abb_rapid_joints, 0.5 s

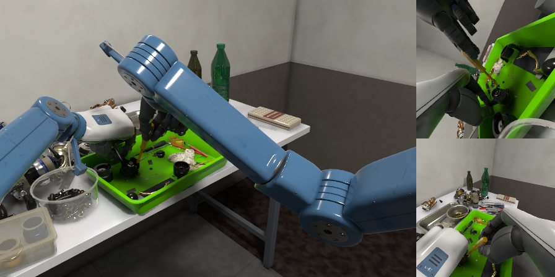R joints 41 9 -28 100 -17 -115 101, 838 -189 146, 46 12 -88, 18 -98 -4, 0, tips 21 52 176, 33 80 178, 8 65 173, -14 61 80, -31 59 72. L joints 68 6 -70 47 107 -40 -88, 959 -155 49, 47 -29 -83, 11 96 -27, 0, tips 23 -51 176, 23 -77 177, 9 -64 89, -15 -61 80, -31 -59 72. Torso joints 291. Camera 205 203 492, 66 -61 -44, -68 -74 0
T_ROB_R: MoveAbsJ [40.6,8.7,-28.4,100.2,-17.2,-115.1,101.4], vmax, fine, tool0;
T_ROB_R: g_MoveTo 0.0;
T_ROB_R: Set_thumb [20.9,52.4,176.4];
T_ROB_R: Set_index [32.9,80.2,178.3];
T_ROB_R: Set_middle [8.3,64.8,172.9];
T_ROB_R: Set_ring [-14.2,60.8,79.7];
T_ROB_R: Set_little [-31.1,59.3,72.3];
T_ROB_L: MoveAbsJ [68.0,6.4,-70.1,46.8,107.3,-40.1,-88.2], vmax, fine, tool0;
T_ROB_L: g_MoveTo 0.0;
T_ROB_L: Set_thumb [22.8,-50.5,176.4];
T_ROB_L: Set_index [23.2,-77.0,177.4];
T_ROB_L: Set_middle [9.1,-64.1,89.0];
T_ROB_L: Set_ring [-14.8,-61.3,79.7];
T_ROB_L: Set_little [-31.2,-59.2,72.4];
Set_torso [290.8];

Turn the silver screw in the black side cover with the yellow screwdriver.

T_ROB_R: MoveAbsJ [40.9,8.6,-28.4,100.0,-17.3,-115.3,101.4], vmax, fine, tool0;
T_ROB_R: Set_thumb [26.1,73.9,169.4];
T_ROB_R: Set_index [29.2,59.8,170.0];
T_ROB_R: Set_middle [8.2,63.5,172.3];
T_ROB_R: Set_ring [-14.9,60.4,79.9];
T_ROB_R: Set_little [-30.5,59.3,72.3];
T_ROB_L: MoveAbsJ [68.0,6.3,-70.2,46.7,107.2,-40.0,-88.0], vmax, fine, tool0;
T_ROB_L: Set_thumb [29.3,-77.5,166.4];
T_ROB_L: Set_index [27.1,-55.4,168.3];
T_ROB_L: Set_middle [9.1,-63.8,89.4];
T_ROB_L: Set_ring [-15.1,-61.9,79.4];
T_ROB_L: Set_little [-30.3,-58.8,73.0];
